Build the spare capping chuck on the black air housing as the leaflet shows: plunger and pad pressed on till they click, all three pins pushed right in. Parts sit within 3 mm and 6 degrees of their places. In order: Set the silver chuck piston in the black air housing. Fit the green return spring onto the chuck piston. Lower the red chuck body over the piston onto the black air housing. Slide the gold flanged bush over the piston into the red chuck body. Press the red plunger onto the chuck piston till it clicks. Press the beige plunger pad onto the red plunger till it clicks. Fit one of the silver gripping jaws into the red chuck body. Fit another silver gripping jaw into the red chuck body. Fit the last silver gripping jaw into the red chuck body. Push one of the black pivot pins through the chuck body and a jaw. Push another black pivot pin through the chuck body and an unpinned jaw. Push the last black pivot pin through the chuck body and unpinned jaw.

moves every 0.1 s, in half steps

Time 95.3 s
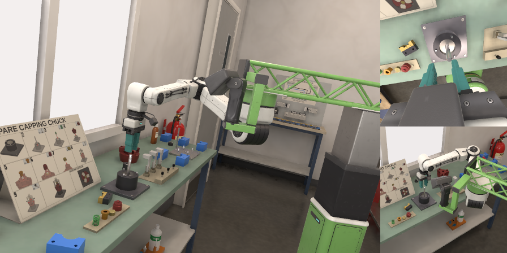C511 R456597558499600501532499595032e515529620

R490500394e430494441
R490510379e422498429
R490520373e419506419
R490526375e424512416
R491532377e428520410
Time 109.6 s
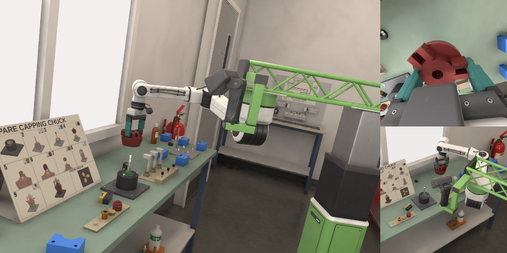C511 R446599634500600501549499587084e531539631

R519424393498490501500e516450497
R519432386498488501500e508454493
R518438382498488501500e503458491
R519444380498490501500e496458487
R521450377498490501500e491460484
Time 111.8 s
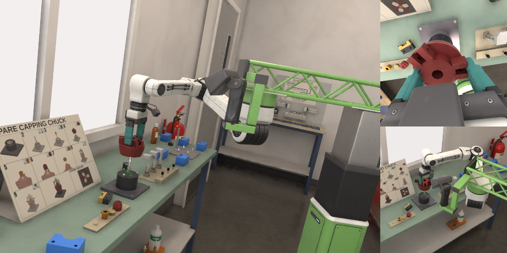C511 R456591566500600499531501595084e521530624

R502540499e497520503
R502544499e497522503
R502542499e494526502
R500540500e494528502
R500532500e496520501
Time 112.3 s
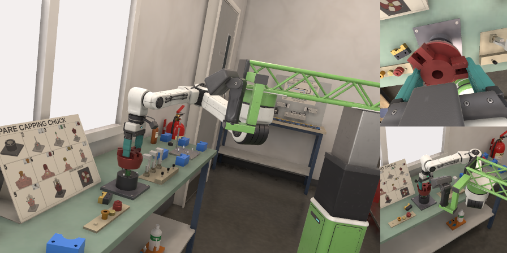C511 R456602566500600499531501595084e519537625

R502520499e498514501
R502506499e497506499
Re500502500
hold
hold
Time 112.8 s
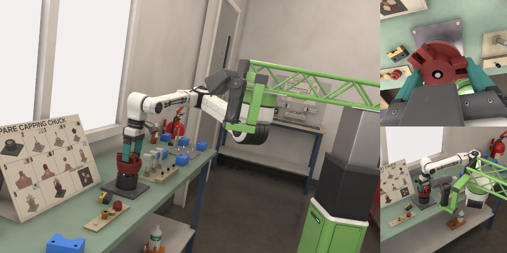C511 R456607566500600499531501595084e519540625

R502494499
R502498499
R502500499
R499502498
R499502498
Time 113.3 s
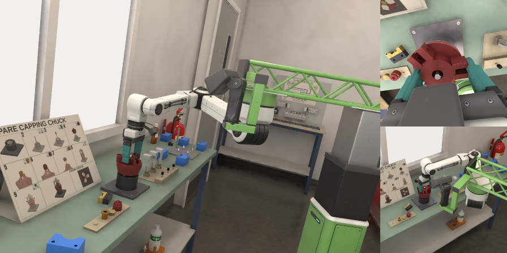C511 R456609566500600499531501595084e519541625

R500502500
R500502500498500501500
R500502500
R500500500
hold
R500496500
hold
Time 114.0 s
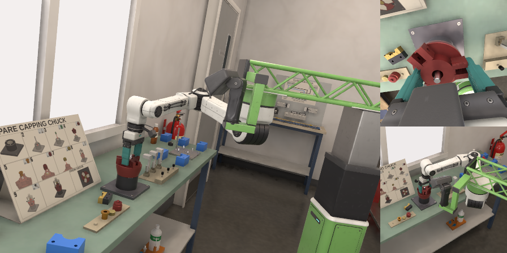C511 R456611566500600499531501595084e519542625

R500504500500500500510
hold
R500500500500500500500
hold
hold
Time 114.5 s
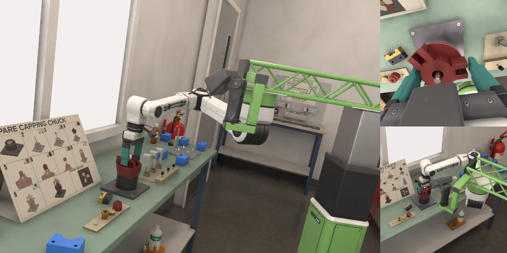C511 R456611566500600500531500595094e518542625

hold
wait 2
R502496499
R500486500
R500472500
R500450500
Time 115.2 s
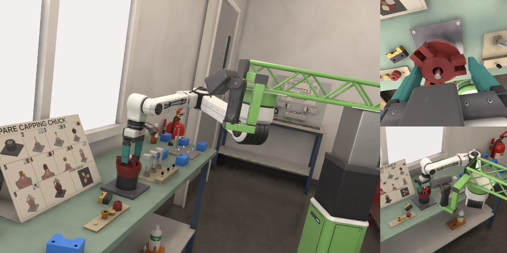C511 R456607566500600500531500595094e519541625

R500432500
R500438500
R500458500
R500480500e504482499
hold
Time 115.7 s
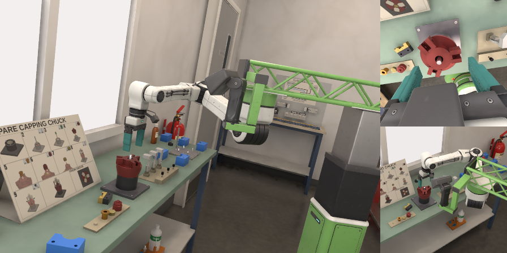C511 R456596566500600499531501595094e520534625

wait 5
R502500499
hold
hold
hold
B499502498
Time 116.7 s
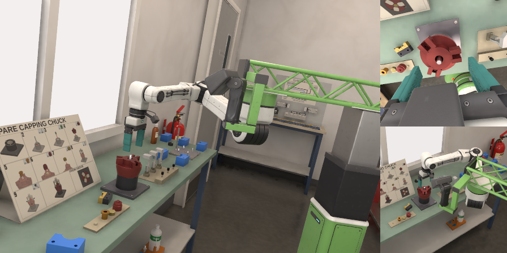C511 R456596566500600500531500595094e520534625

B497509492
B494518483
B490527475
B488535468
B486541461
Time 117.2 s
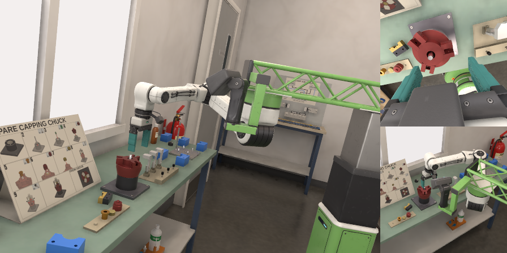C511 R463596569500600499538500592094e530534622

B485546456
B484549454
B483550453
B484549454
B485545458
